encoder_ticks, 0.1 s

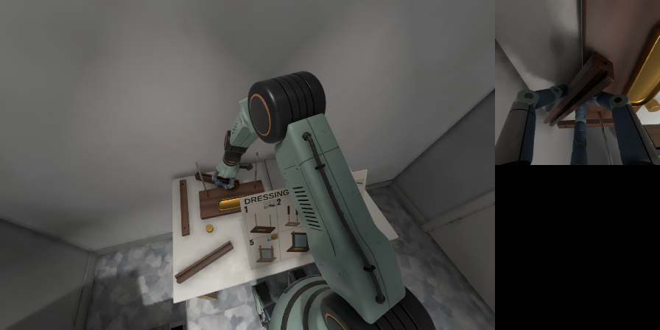R joints -10 44 96 28 30 -157, 501 158 44, 3 27 -96, -79 59 14, 18, tips 0 -24 146, 7 11 142, -7 11 142. Torso joints 258. Base. Camera 45 188 758, 58 -18 -80, -30 -96 0
1938,2545,3144,2369,2390,261,18,0,-24,146,7,11,142,-7,11,142,258,0,0,2048

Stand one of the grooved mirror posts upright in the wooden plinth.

1937,2523,3151,2357,2403,276,3,0,2,132,5,-8,135,-4,-10,134,258,0,0,2048
